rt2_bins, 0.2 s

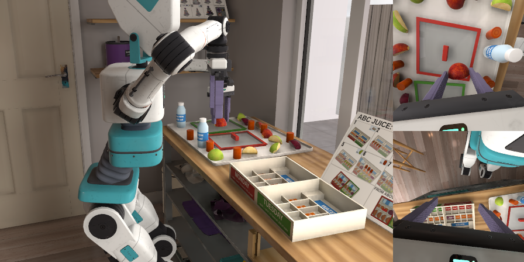R 316 -197 1098, 0 0 -100, 0 100 0, 128. L 408 374 903, 0 0 -100, -86 -52 0, 67. Base. Camera 168 -1406 1394, 7 95 -29, 100 -7 0

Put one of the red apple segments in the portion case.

0 128 127 128 128 128 128 0 128 128 128 128 128 128 128 129 128 103
